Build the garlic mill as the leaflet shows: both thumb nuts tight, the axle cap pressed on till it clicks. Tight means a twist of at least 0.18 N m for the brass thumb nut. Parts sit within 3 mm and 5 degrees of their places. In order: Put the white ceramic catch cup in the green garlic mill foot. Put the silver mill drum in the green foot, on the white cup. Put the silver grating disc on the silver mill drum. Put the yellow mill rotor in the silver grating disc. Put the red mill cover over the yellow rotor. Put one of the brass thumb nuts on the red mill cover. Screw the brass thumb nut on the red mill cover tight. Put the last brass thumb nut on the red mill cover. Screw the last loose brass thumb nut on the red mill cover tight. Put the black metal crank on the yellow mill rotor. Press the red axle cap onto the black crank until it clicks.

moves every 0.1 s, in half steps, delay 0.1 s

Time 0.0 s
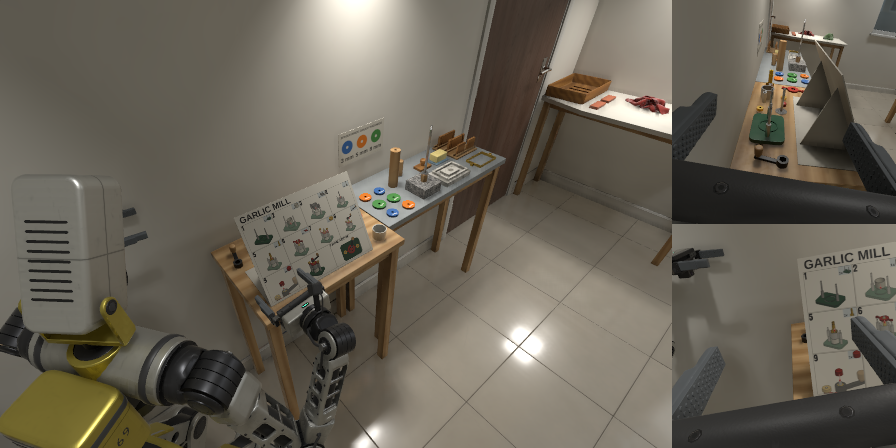C540 R461666393435507576576494565110e476727326 L359656445580507559559508419110e300720393

hold
E492501
E473503
E444506
E412510
E384513
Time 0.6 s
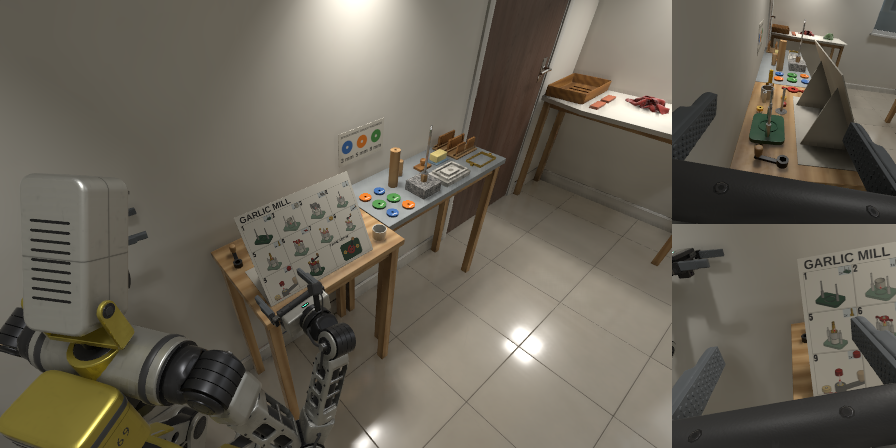C540 R461666393435507576576494565110e476727326 L359656445580507559559508419110e300720393

E362516
E348517
E344517
E349517
E363515
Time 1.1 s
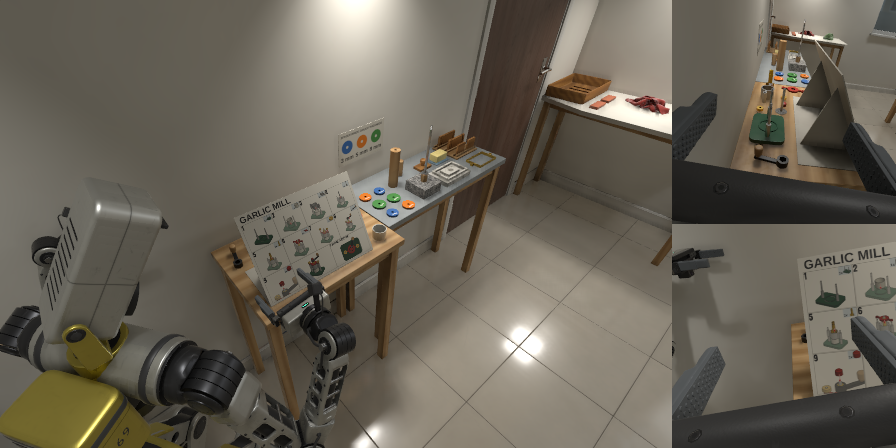C540 R461666393435507576576494565110e476727326 L359656445580507559559508419110e300720393

E386513
E416509
E449506
hold
hold
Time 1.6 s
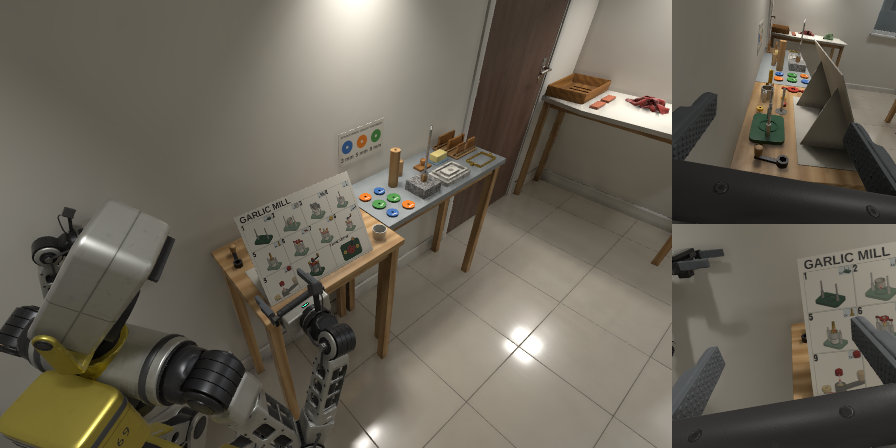C540 R461666393435507576576494565110e476727326 L359656445580507559559508419110e300720393

hold
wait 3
E502500
E515500
E542500
E576500
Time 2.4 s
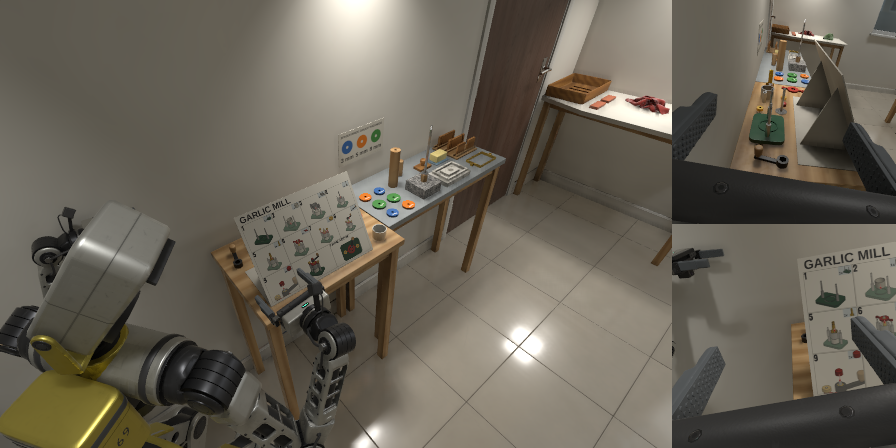C540 R461666393435507576576494565110e476727326 L359656445580507559559508419110e300720393

E606500
E625500
E630500
E621500
E597500
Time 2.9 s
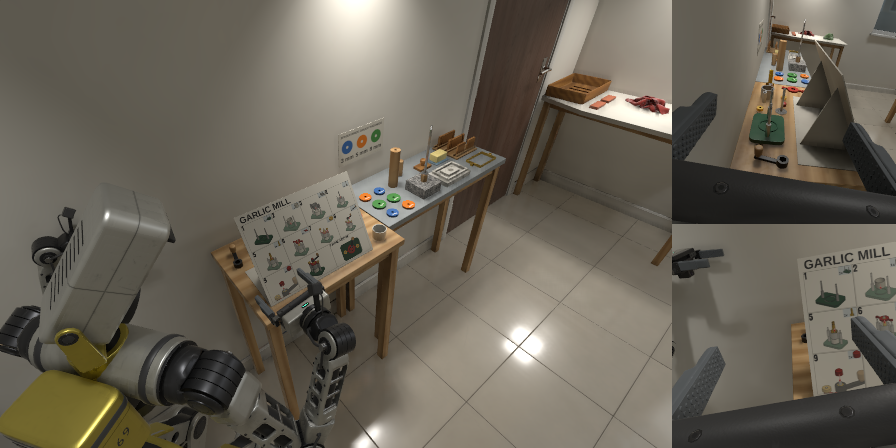C540 R461666393435507576576494565110e476727326 L359656445580507559559508419110e300720393

E562500
hold
hold
hold
hold
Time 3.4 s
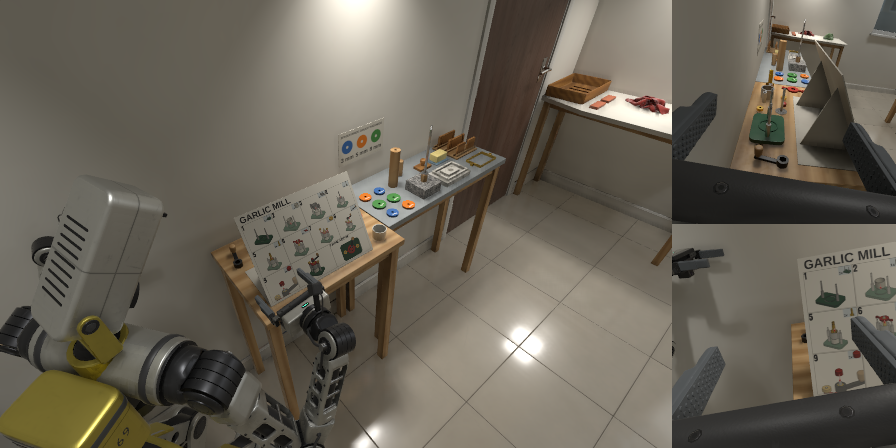C540 R461666393435507576576494565110e476727326 L359656445580507559559508419110e300720393

hold
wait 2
R500494500 L500494500
R500484500e500484500 L500484500e500484500
R500472500e496470498 L500472500e502470496
R500460500e497460500 L500460500e500460497
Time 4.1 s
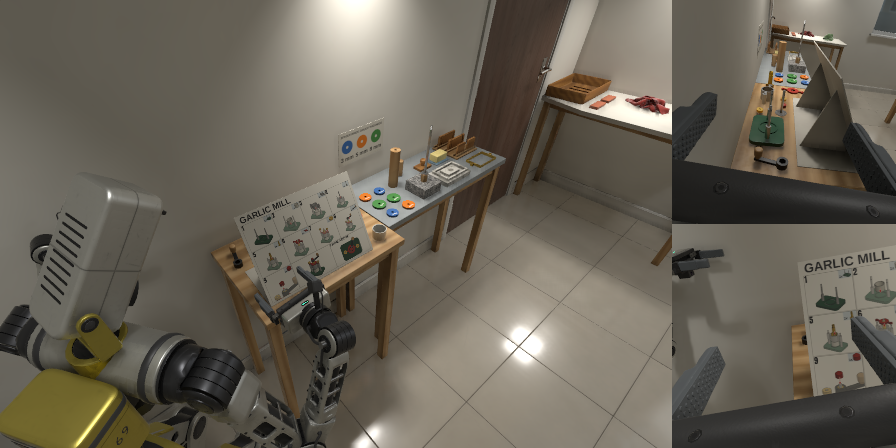C540 R461663393435507576576494565110e476723326 L359652445580507559559508419110e300716394

R500452500e507454503 L500452500e497452507
R500448500e510452503 L500448500e495450511
R500454500e504456502 L500454500e498456504
R500460500e498460501 L500460500e500460500
R500460500e500460500 L500462500e500462500
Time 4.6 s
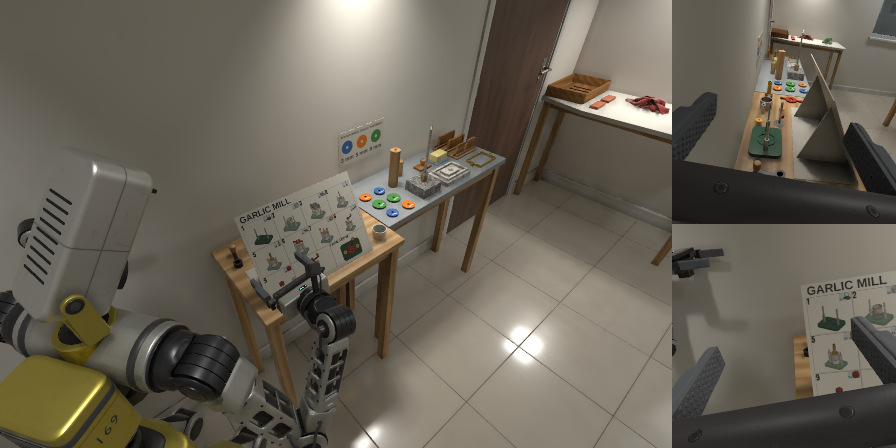C540 R461650393435507576576494565110e477711327 L359639445580507559559508419110e300704395

R500460500e502460499 L500460500e500460500
R500460500e500460500 L500460500e500460500
R500460500e498460501 L500460500e500460500
R500460500e498460501 L500460500e500460500
R500460500e500460500 L500460500e500460500
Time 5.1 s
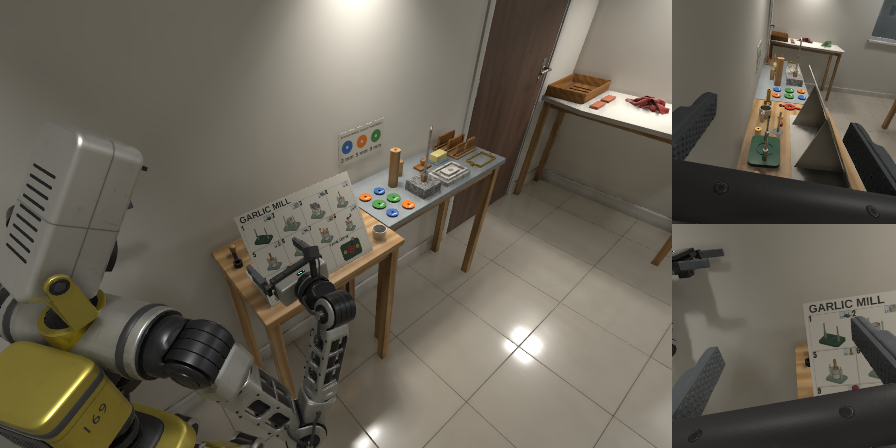C540 R461640393435507576576494565110e477702327 L359629445580507559559508419110e299695395

R500462500e497462500 L500462500e500462497
R500462500e497460500 L500462500e500462497
R500466500e493462497 L500466500e503466493
R500476500e487470495 L500476500e505474487
R500488500e490484497 L500488500e505486489
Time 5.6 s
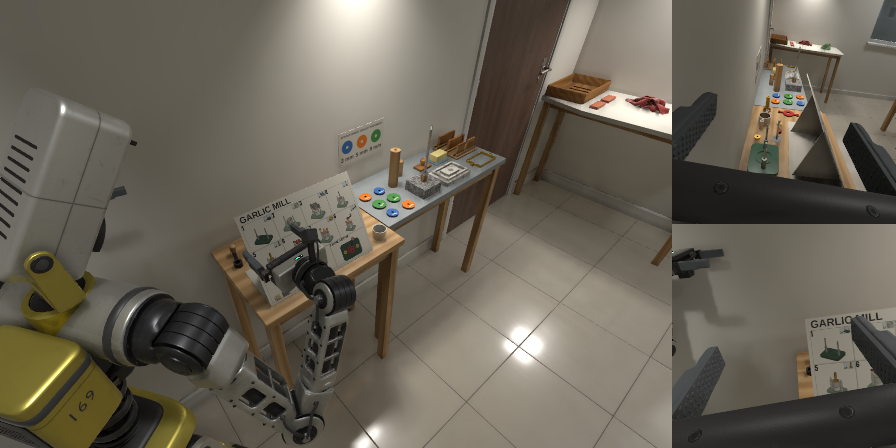C540 R461629393435507576576494565110e476690327 L359619445580507559559508419110e300683393

hold
hold
hold
hold
R500500500
B500500497
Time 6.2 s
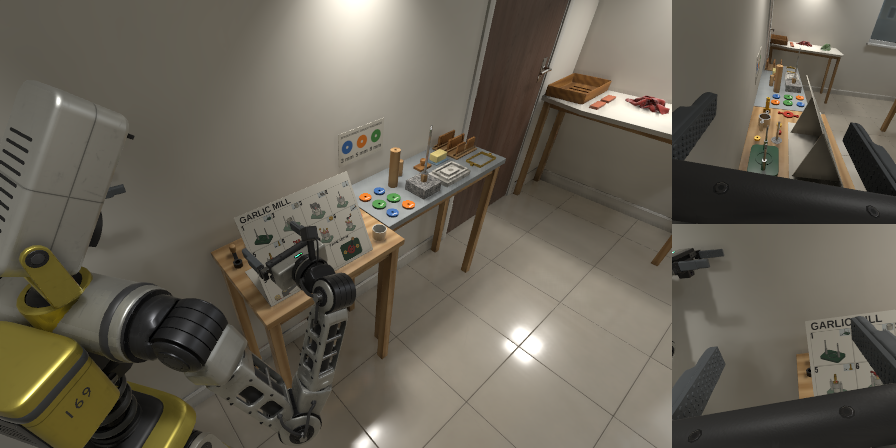C540 R461629393435507576576494565110e475689326 L359618445580507559559508419110e300683393

B499500491
B499500483
B499500476
B498500468
R502500499 B497500461
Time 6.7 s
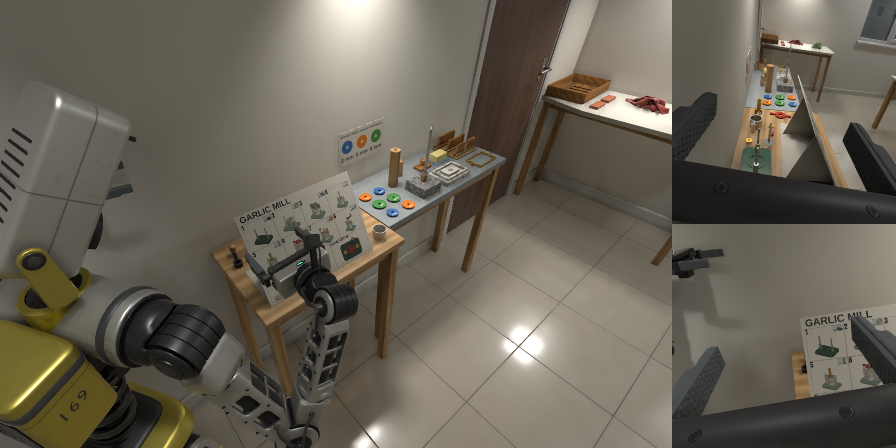C540 R465629387441507581580494559110e474689319 L367618446584507553553508415110e305683398

L502498499 B497500455
B497500449
B496500443
B496500437
L501500499 B496501433
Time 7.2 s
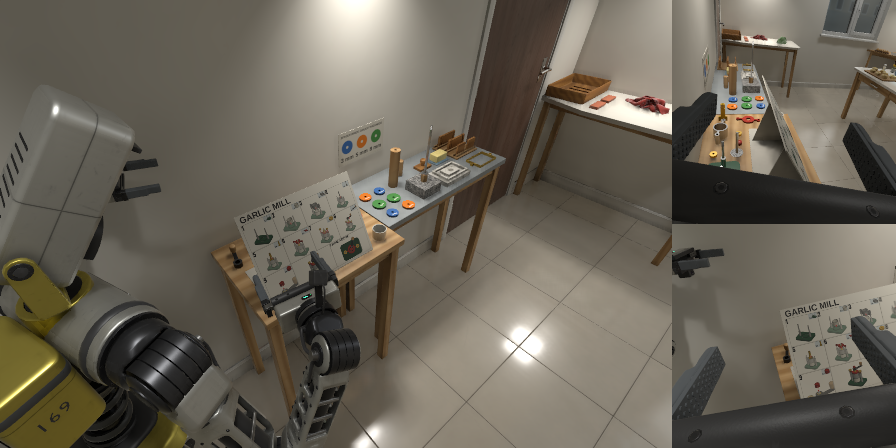C540 R473629369457507590590494544110e471689303 L387618445593507537537508407110e315682408

B496501429
B495500425
B495500422
B495500420
B495501418
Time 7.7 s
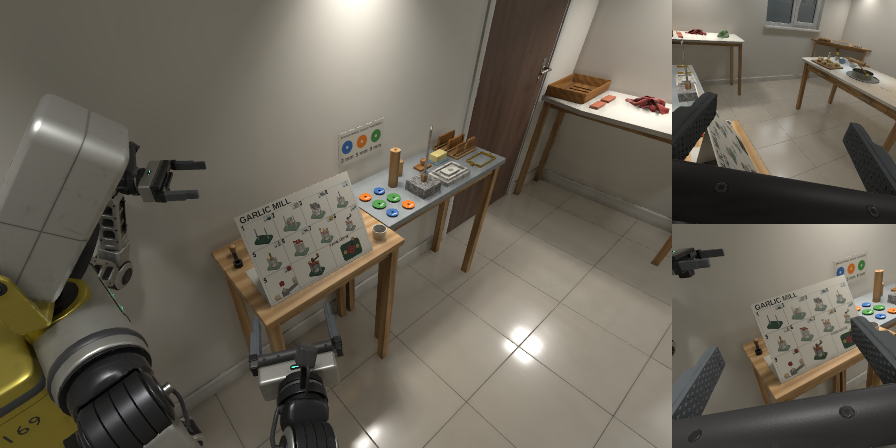C540 R478629340484507598598494517110e458689278 L417618437599507510509508401110e338682422

R500500500 B495501417
B494500418
B494500419
B495500420
B496501421
